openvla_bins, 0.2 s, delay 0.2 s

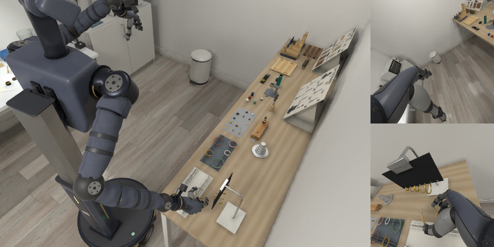R 72 326 1103, 38 -24 89, 73 67 -14, 34, tips 15 12 124, 15 78 125, 6 44 65, -10 42 58, -22 42 52. L -265 -472 1252, -3 67 74, -43 66 -61, 96, tips 15 12 123, 21 -106 124, 4 -106 125, -13 -107 122, -28 -104 102. Base. Camera 1945, 3 -67 -74

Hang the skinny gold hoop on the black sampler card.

137 134 117 153 154 116 50 128 128 128 128 128 128 128 128 128 128 128 128 128 128 128 128 128 128 128 128 128 255 128 128 128 128 128 128 128 128 128 128 128 128 128 128 128 128 128 128
